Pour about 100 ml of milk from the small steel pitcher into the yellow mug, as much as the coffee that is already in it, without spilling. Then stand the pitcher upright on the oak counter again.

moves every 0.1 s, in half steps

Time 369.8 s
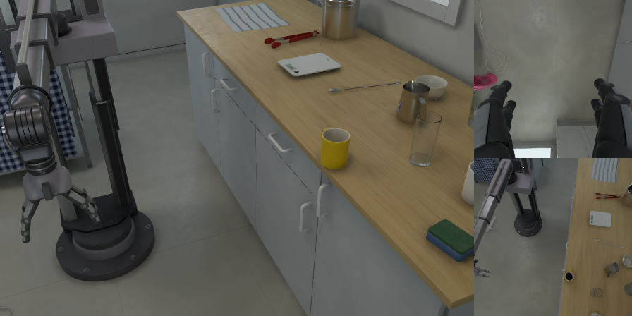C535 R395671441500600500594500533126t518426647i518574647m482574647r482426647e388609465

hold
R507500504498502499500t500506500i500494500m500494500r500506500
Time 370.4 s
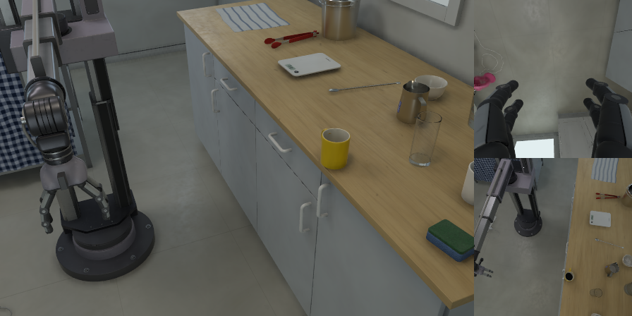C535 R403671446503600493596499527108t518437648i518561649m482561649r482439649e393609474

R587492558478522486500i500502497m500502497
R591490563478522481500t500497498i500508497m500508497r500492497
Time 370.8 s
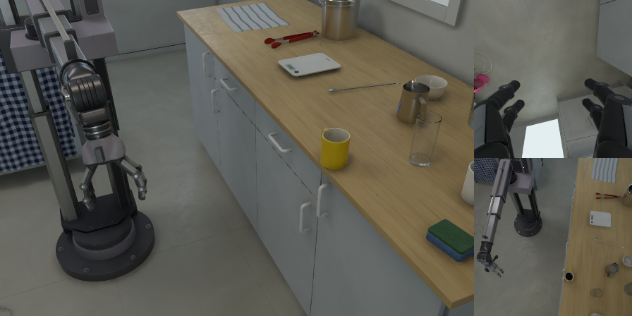C535 R426668461515595473599488509096t518442648i518554648m482554648r482446648e405609497

R601482566484522475500
R597480564486522472500r500491498
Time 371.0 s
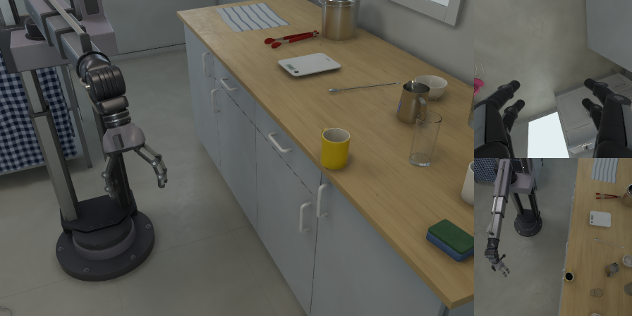C535 R435666466519593468598481504102t518440647i518558648m482558648r482442648e411609508

R596478566488520471500i500504499m500504499
R596476566491518470500
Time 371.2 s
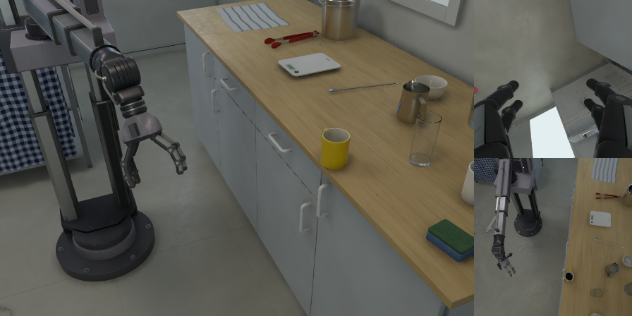C535 R448663475528587460595468496108t518438647i518562647m482562647r482438647e417609518

R599474565492518468500
R597474564495518468500
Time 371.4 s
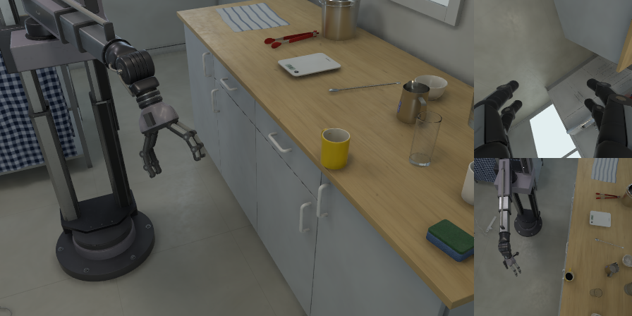C535 R460660482535583456590457490108t518438647i518562647m482562647r482438646e422609527

R599472565497518467500
R597474561499516468500
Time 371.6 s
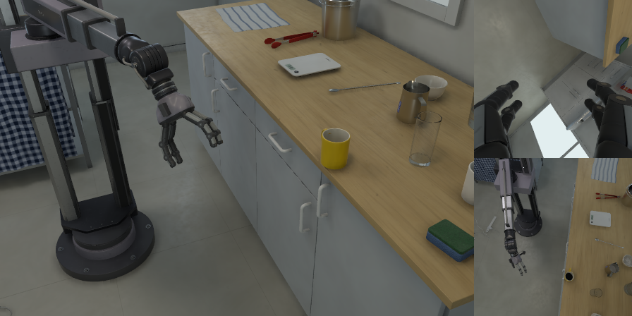C535 R471657489542577453583446484108t518438647i518562647m482562647r482438646e428609536

R598472562502514467500
R597472564505512466500
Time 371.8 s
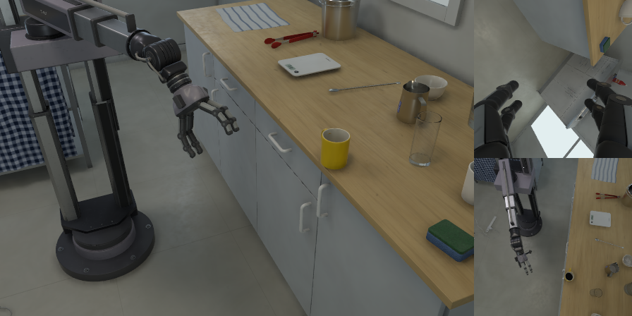C535 R479655494547574451577439481108t518438647i518562647m482562647r482438646e434609543

R597472564507512465500
R597472564509512466500
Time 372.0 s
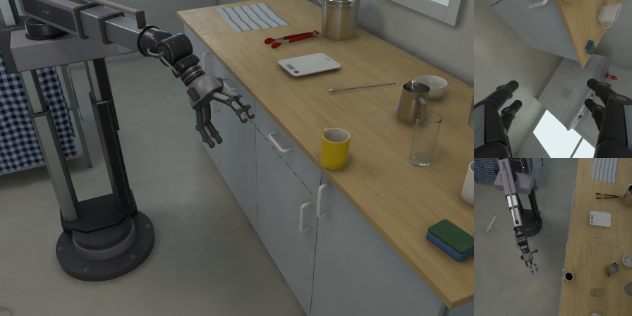C535 R493651503555567451564428474108t518438647i518562647m482562647r482438646e440609549

R598472562511512467500
R597474561513510468500
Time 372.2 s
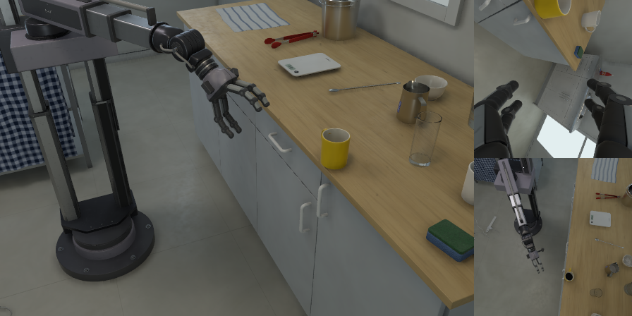C535 R504648510561562451554422468108t518438647i518562647m482562647r482438646e446609556

R598472562515508467500
R598472562515508467500
